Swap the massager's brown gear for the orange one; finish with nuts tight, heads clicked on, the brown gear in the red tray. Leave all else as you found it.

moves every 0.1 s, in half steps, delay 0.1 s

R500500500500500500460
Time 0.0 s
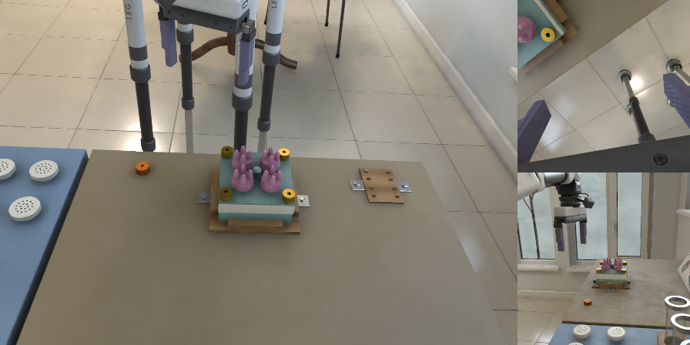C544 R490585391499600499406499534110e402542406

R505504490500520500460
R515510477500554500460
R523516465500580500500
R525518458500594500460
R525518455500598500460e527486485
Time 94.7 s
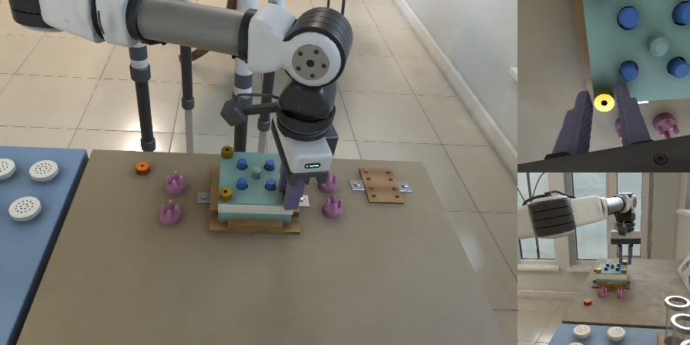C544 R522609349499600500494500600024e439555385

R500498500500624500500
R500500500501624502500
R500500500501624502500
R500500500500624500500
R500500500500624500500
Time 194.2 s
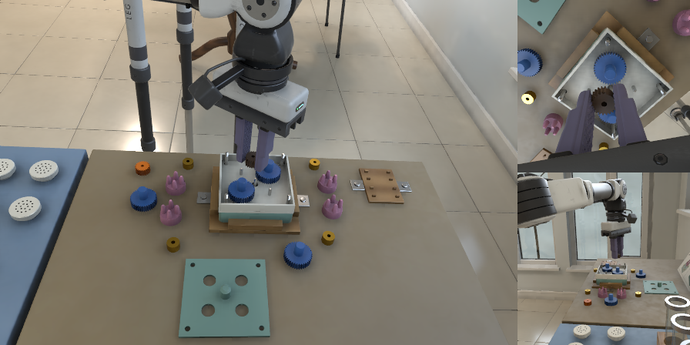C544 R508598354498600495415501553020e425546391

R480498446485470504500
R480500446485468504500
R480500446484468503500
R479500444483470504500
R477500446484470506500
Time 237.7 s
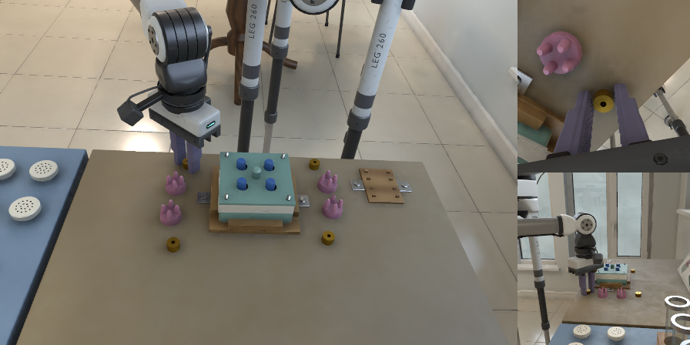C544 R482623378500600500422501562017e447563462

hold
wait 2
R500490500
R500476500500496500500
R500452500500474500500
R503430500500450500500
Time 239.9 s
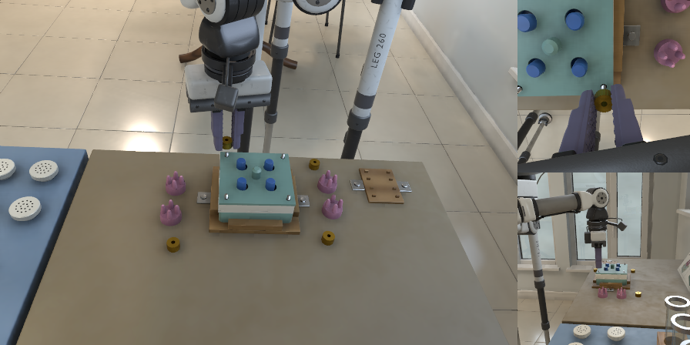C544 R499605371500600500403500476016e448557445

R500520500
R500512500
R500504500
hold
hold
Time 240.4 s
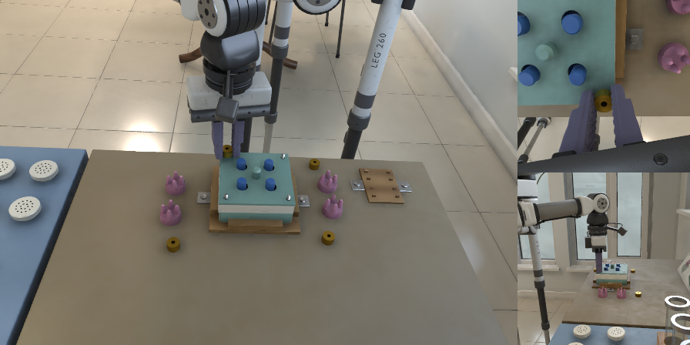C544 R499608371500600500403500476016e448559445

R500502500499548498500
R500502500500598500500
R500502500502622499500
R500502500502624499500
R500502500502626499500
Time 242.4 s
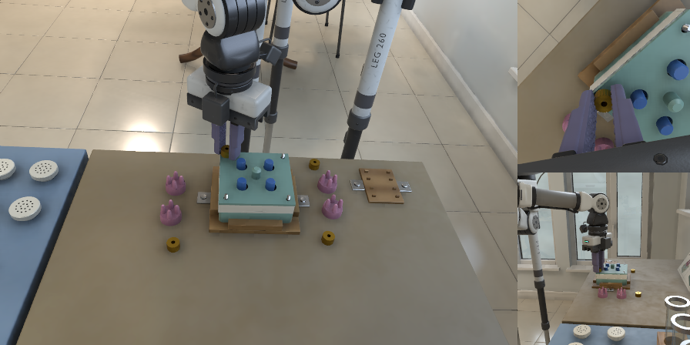C544 R499609372500600501582501443016e452540447

R498500494500624500500e499506498
R498500494500624500500
R499500496500624500500e498504501
R499500496501618502510e499504496
R497500497500586500508
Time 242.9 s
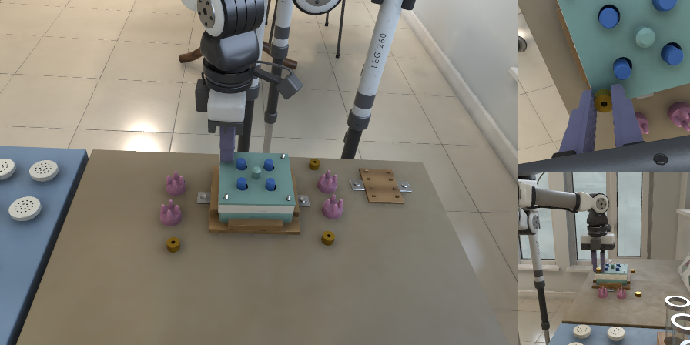C544 R499609371501600500486500401016e452540448

R497500497500550500500
R500500500500522500500
hold
R500500500
hold
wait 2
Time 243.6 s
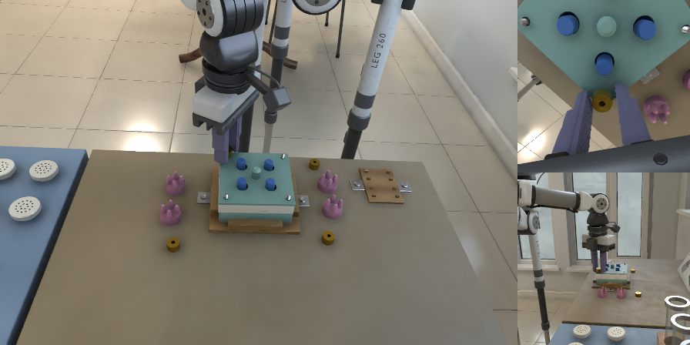C544 R499609371500600500455500411024e452539448

R500500500500450500500
R500500500500400500500
R500500500500378500500
R500500500498378501500
R500500500498376501500e491542492
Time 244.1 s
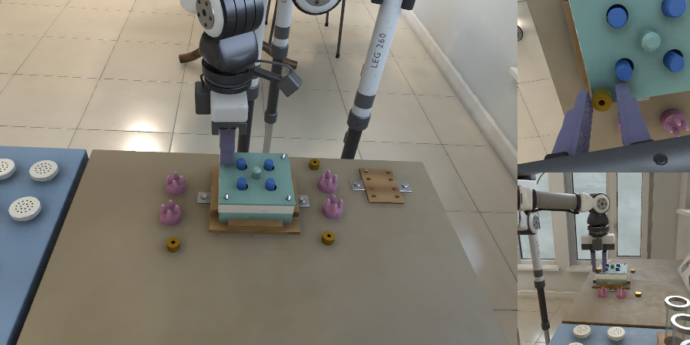C544 R499609371500600501519501402024e451543447

R500500500500376500500
R500502500500376500500
R498502501497376500500
R498500501497376500500
R500500500500376500500
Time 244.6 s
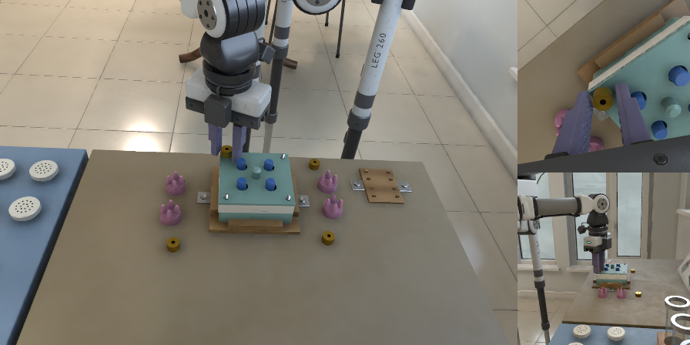C544 R499609371500600500597500474024e449553446

R500500500500376500500
R500500500500376500500
R500500500498378501500
R502500499498376501500
R500500500500376500500
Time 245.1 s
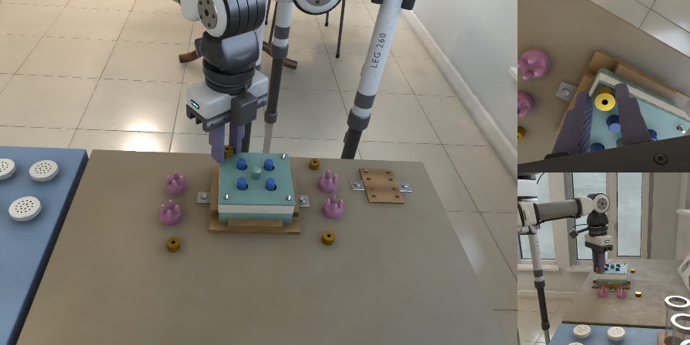C544 R499609371499600500567501574024e448559445

R500500500500376500500e497528497
R500500500499376498500e500510500
R500500500499376498500e500492506
R500500500500376500500
R500500500498376501500
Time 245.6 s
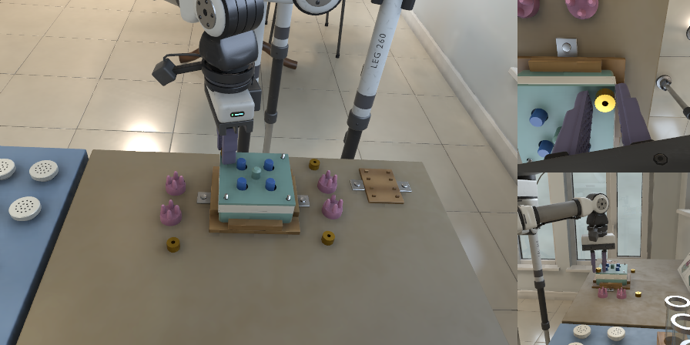C544 R499609371500600500463500593024e448562445

R500502500498376501500
R500500500500378500500e500486503
R500500500500378500500e500478506
R500500500500382500487
R500500500500412500500
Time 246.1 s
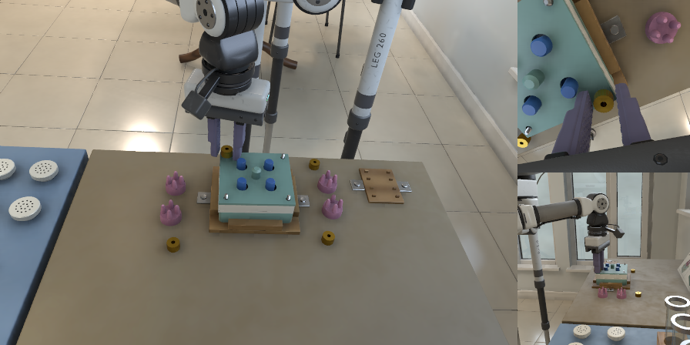C544 R499609371500600500400500509024e448562445

R500500500500450500500
R500500500500480500500
R500500500500494500500
hold
hold
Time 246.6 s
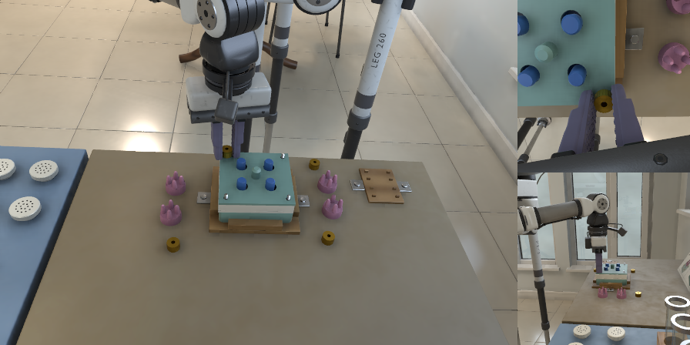C544 R499609371500600500403500476017e448563444

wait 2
R500500500499550498500
R500500500500598500500
R500500500502622499500
R500500500502622499500
R500500500500624500500
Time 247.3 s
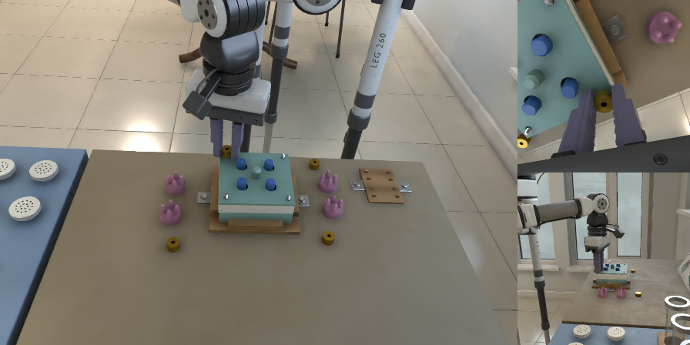C544 R499609371500600500405500531017e448560445

R500500500500624500500
R500500500500624500500
R502500499500624500500
R502500499502624499500
R500500497502622499500
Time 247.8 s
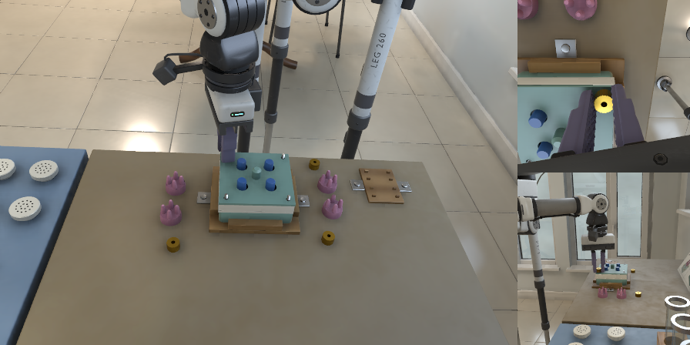C544 R499609371499600500485500599017e449553447

R500500497500622500500
R502500496500624500500
R502500496500624500500e507472502
R500500494500624500500
R500500494498624501500
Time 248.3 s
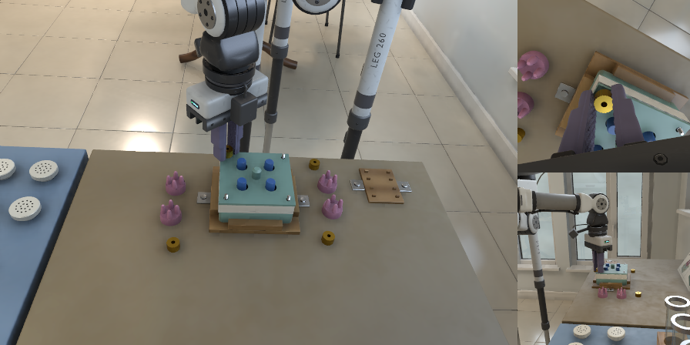C544 R499609371500600501581500558017e450544447

R500500494498624501500e508474501
R500500494500624500500e498500501
R499500496500624500500
R499502496500624500500e497504500
R499502496498624501500e497506500
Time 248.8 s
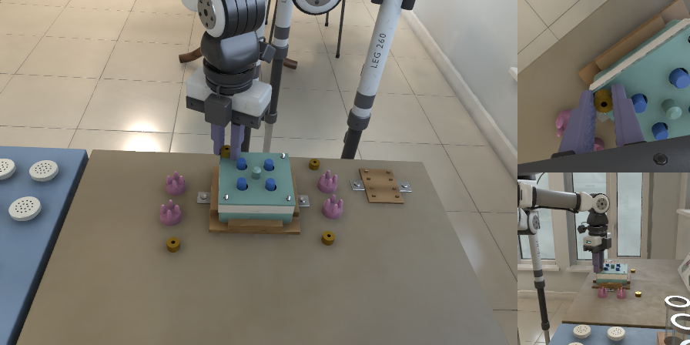C544 R499609372500600501588501453017e452539447

R499500496500624500500e502498499
R499500496500624500500e498504501
R499500496500624500500e501498502
R497500497500618500510
R497500497500586500507
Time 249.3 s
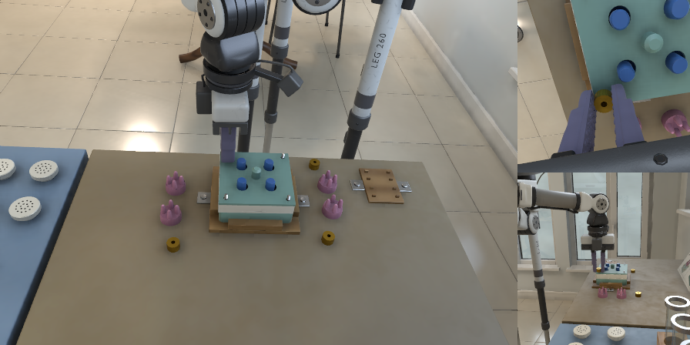C544 R499609371500600501498501400017e452540448

R497500497500550500500
R497500497500522500500
hold
hold
hold
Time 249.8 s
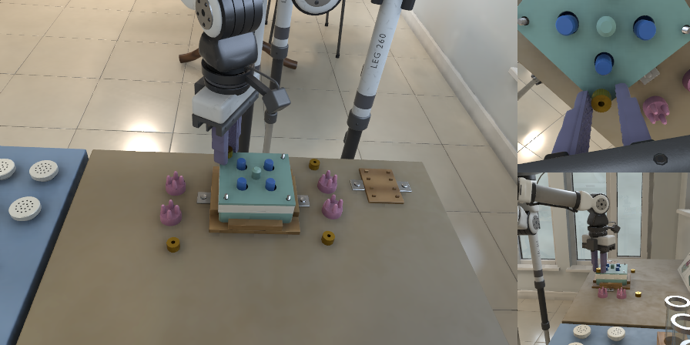C544 R499609371501600500455500411024e453535448

hold
hold
R501500502500450500500
R501500502500402500500e486538496
R500500500498378501500
R499500498498378501500
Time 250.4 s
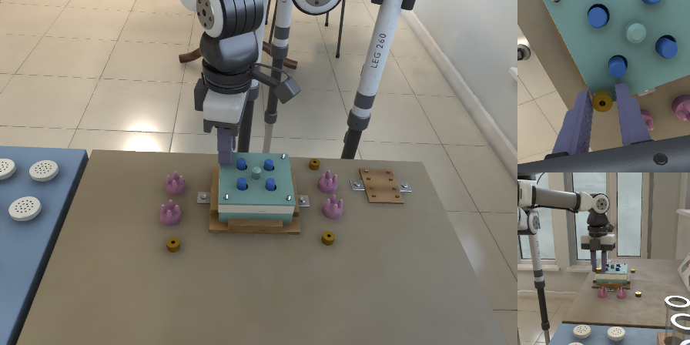C544 R499609371501600501498501400024e452539448

R500500500498376501500
R500500500500376500500
R500502500500376500500
R500500500500378500500
R498500501498378501500
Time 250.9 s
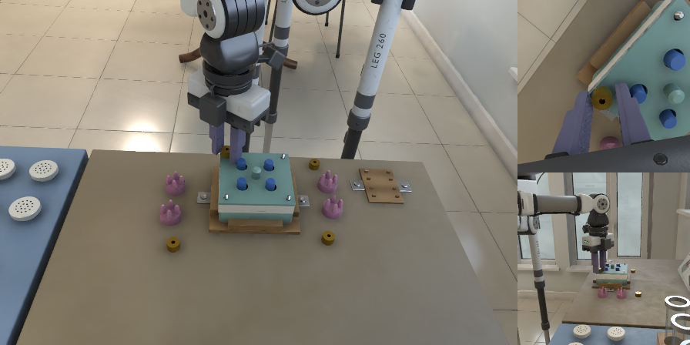C544 R499609371500600501588500453024e450548446

R498500501497376500500
R500502500500376500500e493538495
R500500500500378500500
R500500500500378500500
R500500500500376500500
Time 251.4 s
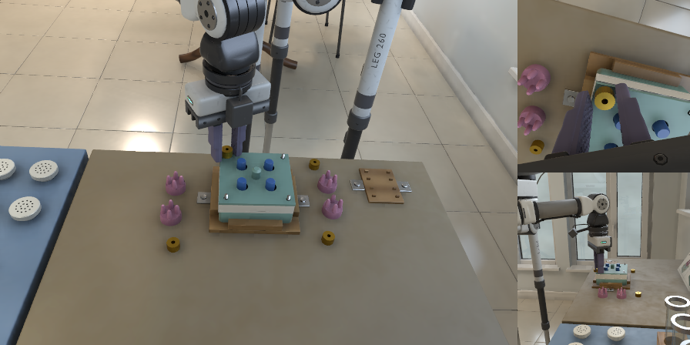C544 R499609371500600500582500557024e448557445

R500500500497376500500
R500502500497376500500
R500500500500376500500
R502500499500376500500
R500500500500378500500e500498500
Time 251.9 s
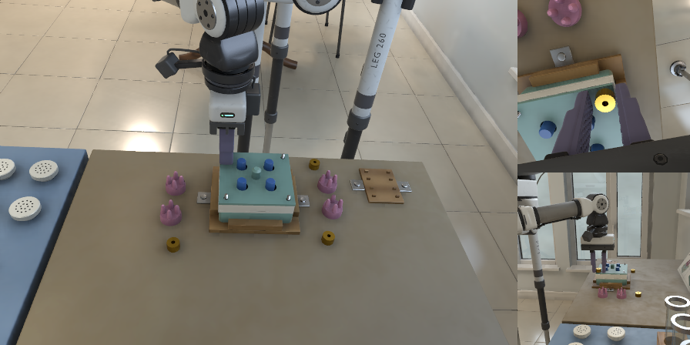C544 R499609371500600500485500599024e448563445

R500500500498378501500e501486502
R500500500498378501500
R500500500500376500500
R500500500500376500500
R500500500499382498487
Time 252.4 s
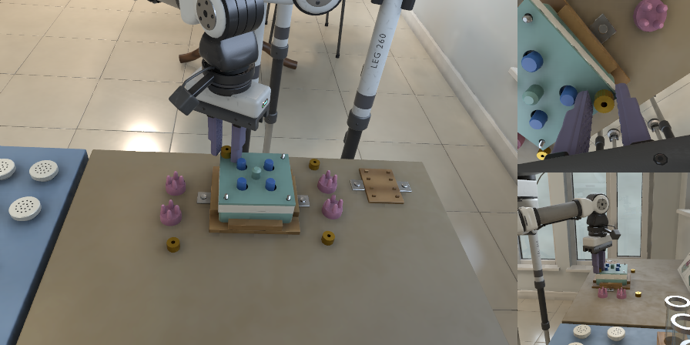C544 R499609371500600500405500531024e448564445

R501500502500414500500
R500500500500450500500
R500500500500480500500
R500500500500494500500
hold
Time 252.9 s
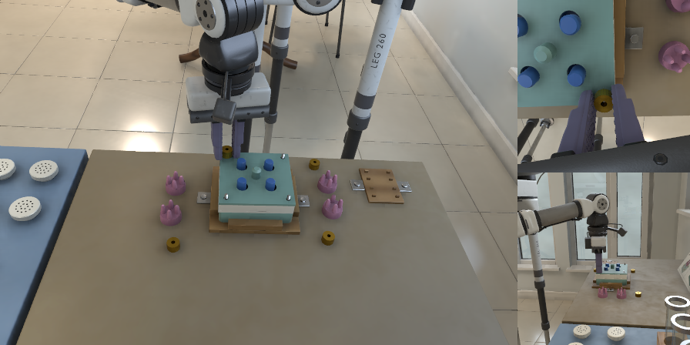C544 R499609371501600500403501478017e448567444

hold
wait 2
R500500500500550500500
R500502500500598500500
R500500500500622500500
R500500500500622500500
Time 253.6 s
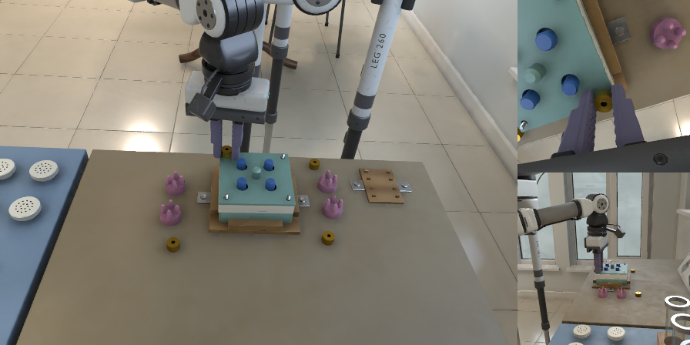C544 R499609371500600500402500521017e448565444

R500500500502622499500
R500500500502622499500
R500500500502624499500
R502500499500624500500
R502500499500624500500e503480500
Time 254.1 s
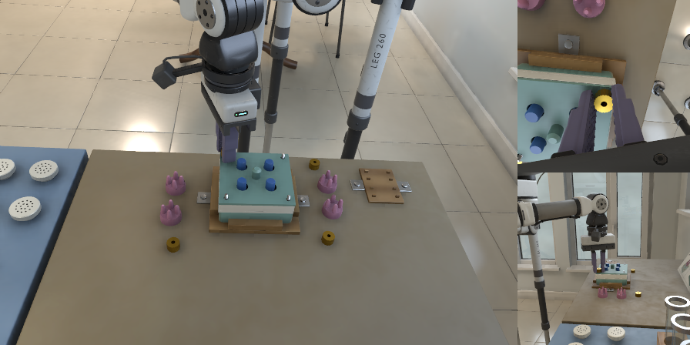C544 R499609371500600500475500597017e448559446

R500500497500622500500
R500500497502622499500
R500500497502624499500
R502500496500624500500
R502502496500624500500
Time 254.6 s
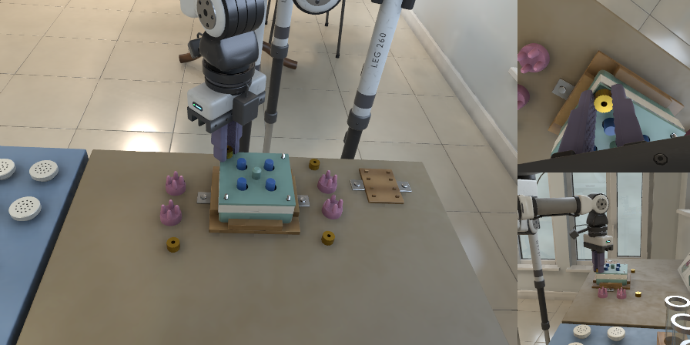C544 R499609371500600501575500566017e449552447

R500502494500624500500
R500500494500624500500
R499500496500622500500
R500500497500622500500e510468502
R500500497500624500500e508474501
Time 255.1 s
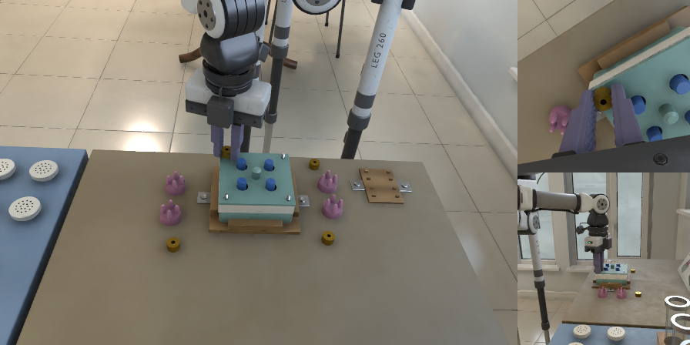C544 R499609371500600501593500463016e451543447

R500500497500624500500e500500500
R500500497500624500500
R500500497500622500500e500504497
R500500497500622500500e499506498
R500500497500618500510
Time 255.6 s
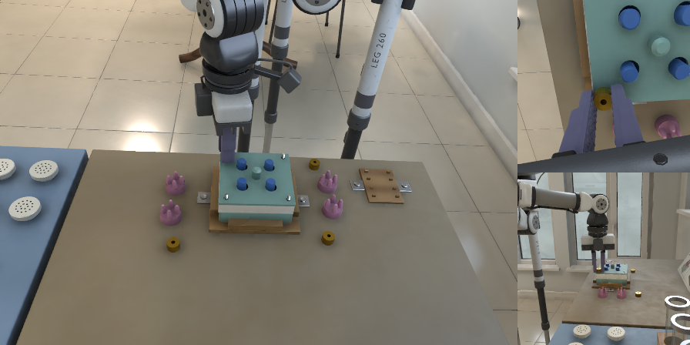C544 R499609371500600500520500402016e452540448

R502500496500586500508
R502500496500550500500
R502500496499522498500
hold
R500500500500500500500
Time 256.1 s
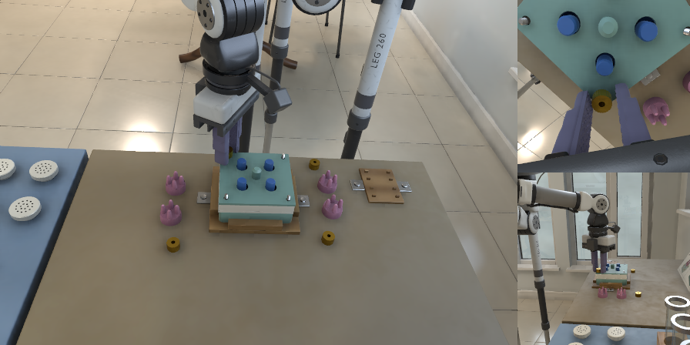C544 R499609371500600500456500410024e453537448

hold
hold
hold
R500500500500450500500e490524501
R500500500500402500500
R500500500500378500500
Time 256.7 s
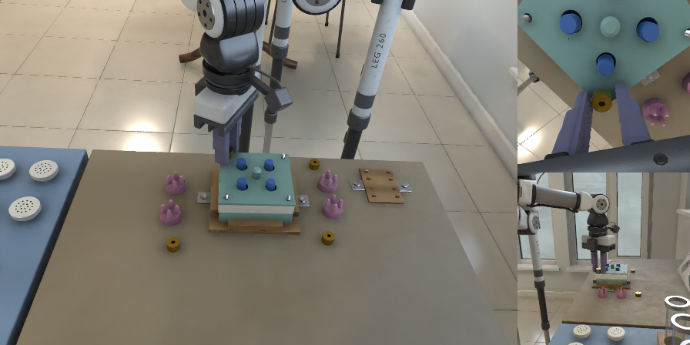C544 R499609371500600500467500406024e452538448

R498500501498378501500
R498500501498376501500
R498502501500376500500
R500502500500376500500
R500500500500378500500
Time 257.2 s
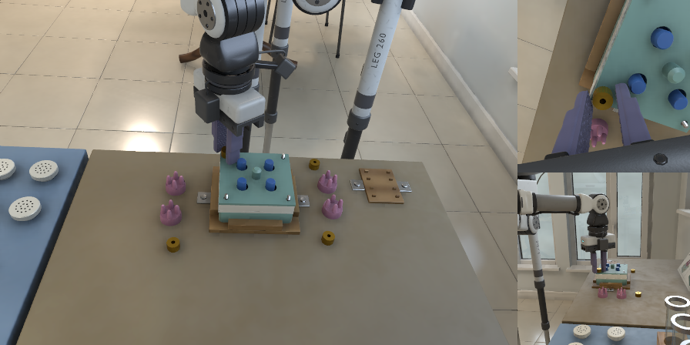C544 R499609371500600501569501427024e450548447

R500500500498378501500e493536495
R500500500499376498500
R500500500499376498500
R500500500498376501500
R500500500498376501500
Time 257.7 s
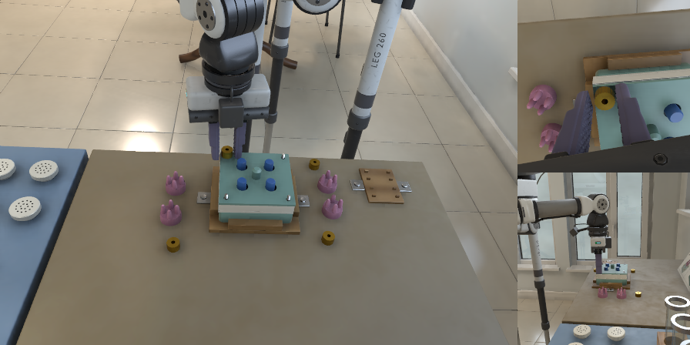C544 R499609371500600500596500529024e448556446

R500500500500376500500
R500500500500378500500
R500502500500378500500
R500502500500376500500
R500500500499376498500
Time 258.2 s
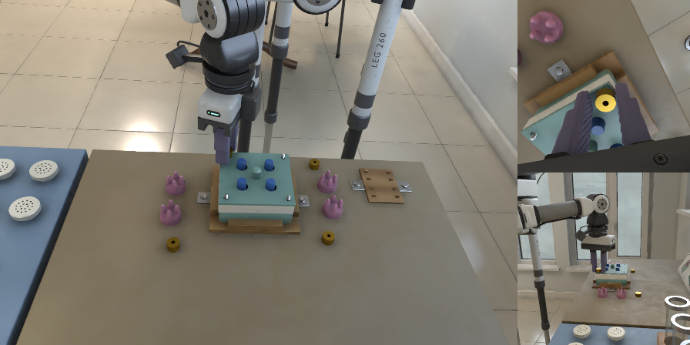C544 R499609371500600500518500598024e448562445

R500498500497376500500e501490504
R500500500497376500500
R500500500498376501500
R502500499500378500500
R500500500500378500500e502496496
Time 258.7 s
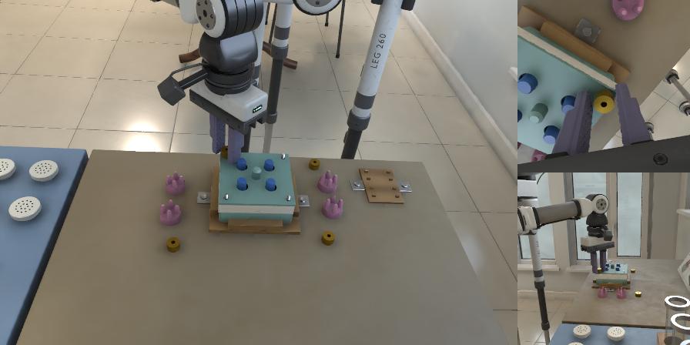C544 R499609371500600499420501560024e448564445

R500500500500382500487e501478502
R500500500498414501500
R500500500500450500500
R500500500500478500500
hold
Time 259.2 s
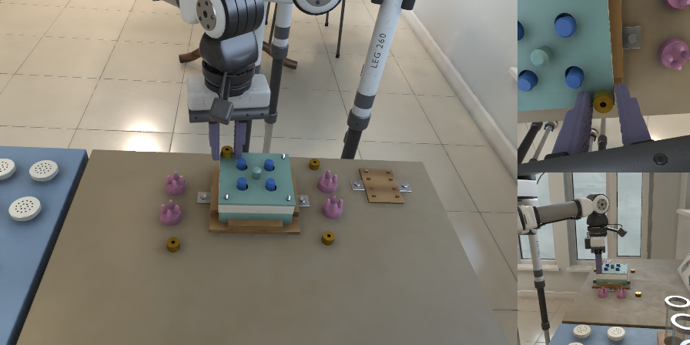C544 R499609371500600500402500480024e448563445

hold
hold
hold
hold
R500500500500550500500
R500500500500598500500
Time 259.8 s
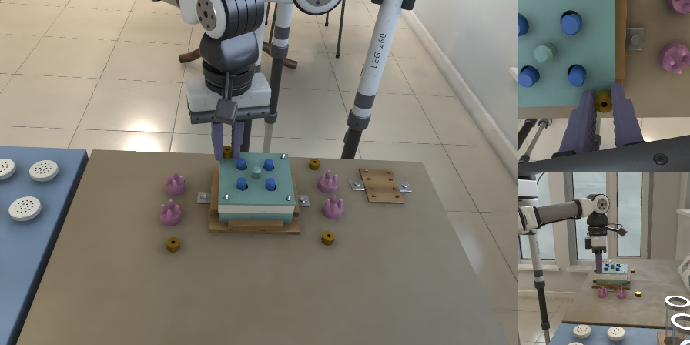C544 R499609371500600500403500476016e448563445

R500500500500622500500
R500500500502624499500
R500500500502624499500
R500500500502624499500
R502500499500624500500
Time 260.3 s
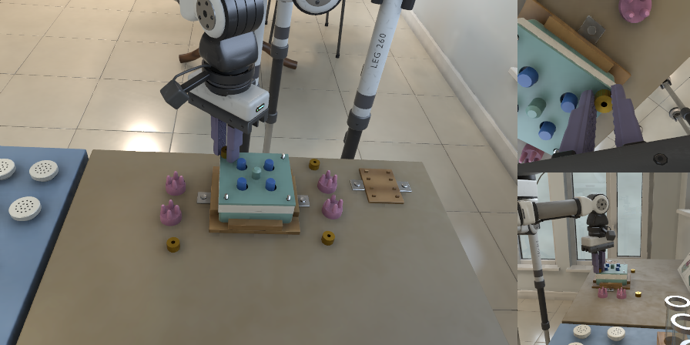C544 R499609371500600500428500569016e448557446

R502500499500624500500
R502500499500622500500
R500500497500622500500
R502500496500624500500
R502500496500624500500
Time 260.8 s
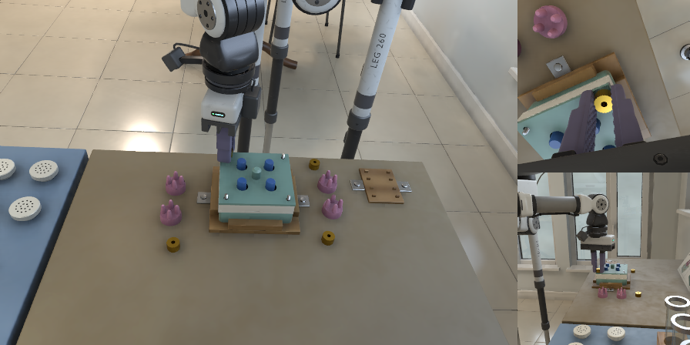C544 R499609371500600500529500596016e449548447

R502500496500624500500
R500500494500624500500
R500500494500624500500e508472501
R500500494498624501500e499502498
R500502494498624501500
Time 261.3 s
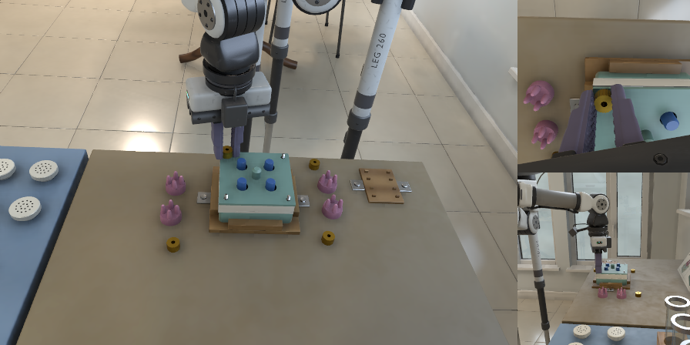C544 R499609372500600501599500517016e452539447

R500502494500624500500e499504498
R500502494500624500500e497506500
R499502496500624500500
R499500496500622500500e498504501
R499500496500622500500e498504501
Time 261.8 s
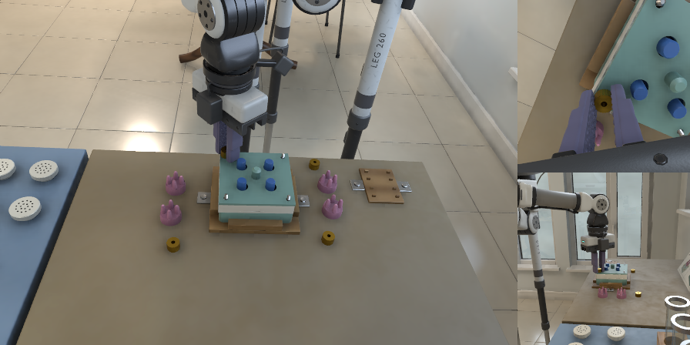C544 R499609371500600501559501419016e452539447

R499500496500624500500e499504498
R499500496500618500510e499504498
R497500497500586500508
R497500497500550500500
R499500498500522500500
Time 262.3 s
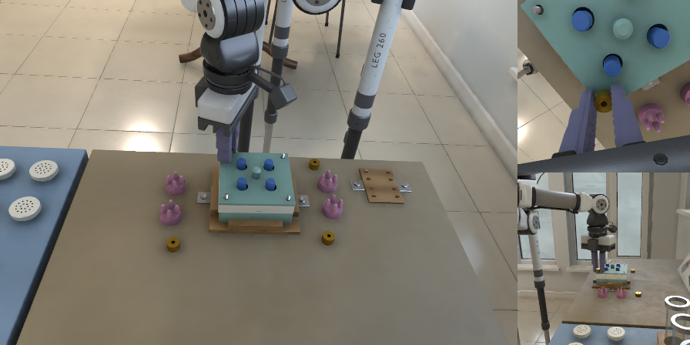C544 R499609371501600500464500407016e452540448

hold
R500500500
hold
hold
hold
R500500500500452500500e493522498
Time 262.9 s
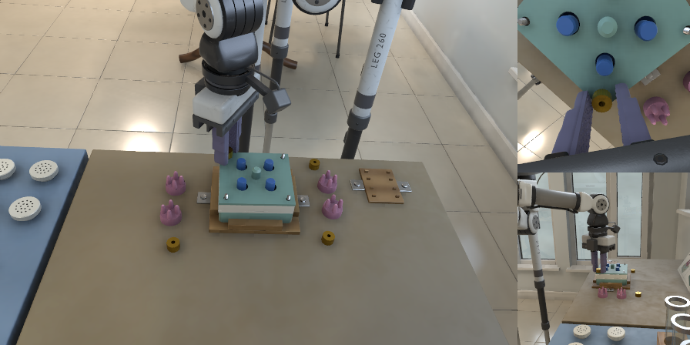C544 R499609371501600500455500411024e452539448

R500500500500402500500
R500502500498378501500
R500500500498376501500
R500500500500376500500
R500500500500376500500
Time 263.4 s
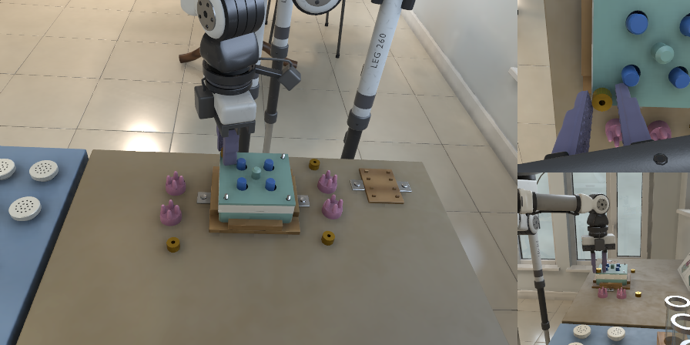C544 R499609371500600500541500409024e450546447

R500500500498378501500
R498500501498378501500e493534498
R498502501500376500500
R500502500500376500500
R500500500499376498500
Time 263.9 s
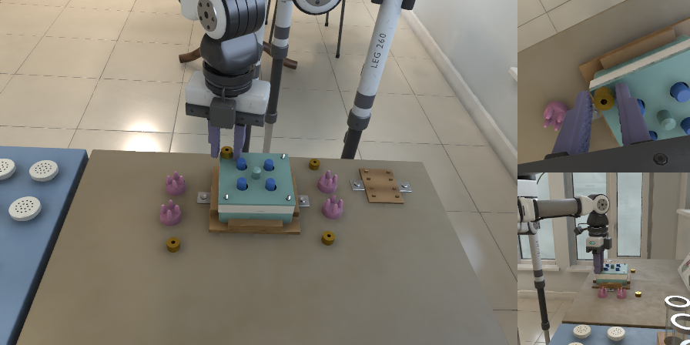C544 R499609371500600501600501495024e448554446

R500500500499376498500
R500500500500376500500
R500500500498376501500
R500500500498376501500
R500500500500378500500
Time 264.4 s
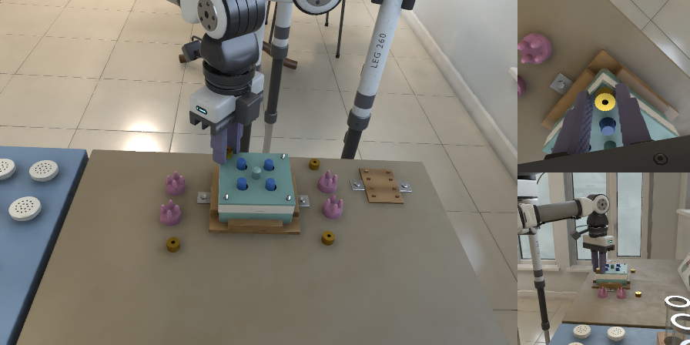C544 R499609371499600500549501587024e448561445

R502500499500378500500
R500500500499376498500e501494502
R500500500499376498500
R500500500498376501500
R500502500498376501500
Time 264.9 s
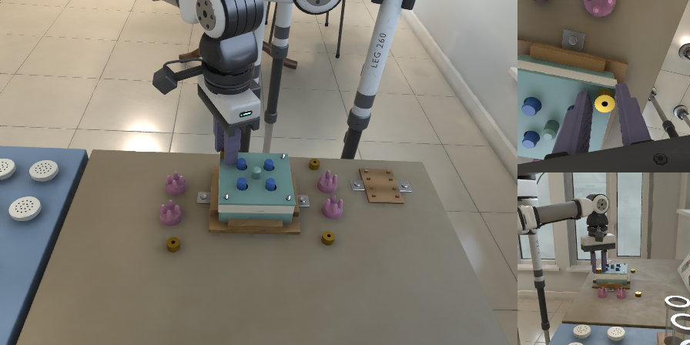C544 R499609371500600500444501583024e448562445

R500500500500376500500e498502501
R500500500500376500500e500478506
R500500500500382500487
R500500500500414500500
R500500500500450500500
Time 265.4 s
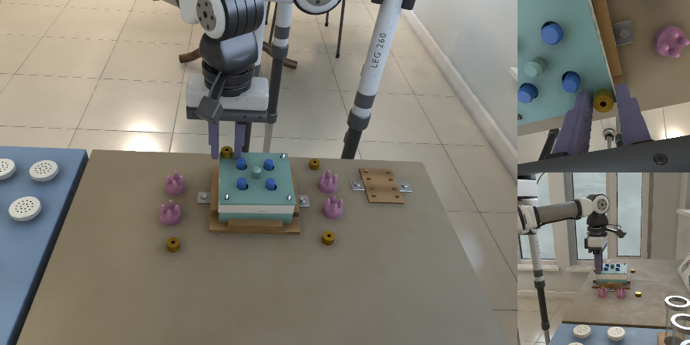C544 R499609371500600500400500499024e448562445

R500500500500480500500
R501500502500494500500
hold
hold
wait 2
R500500500500546500500
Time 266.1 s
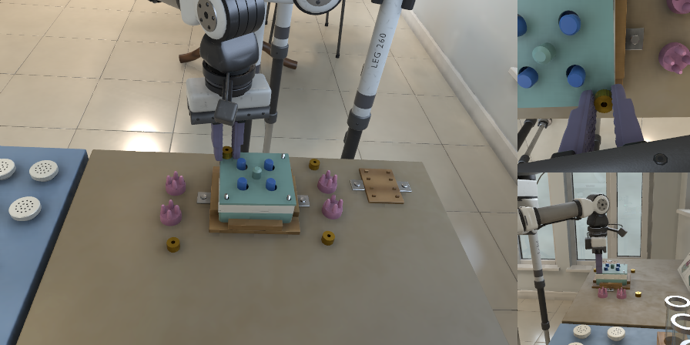C544 R499609371500600500403500477017e448563444

R500500500500590500500
R500500500500612500500
R500500500500614500500
R500500500500614500500
R500500500502614499500
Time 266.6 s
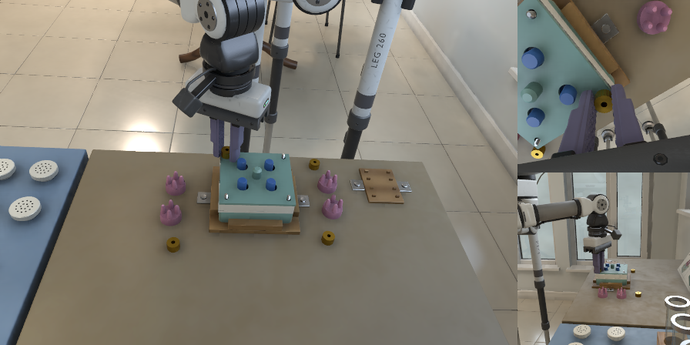C544 R499609371500600500411500546017e448559445

R500500500502614499500
R499500498500614500500
R500500497500614500500
R500500497500614500500
R500500497500614500500
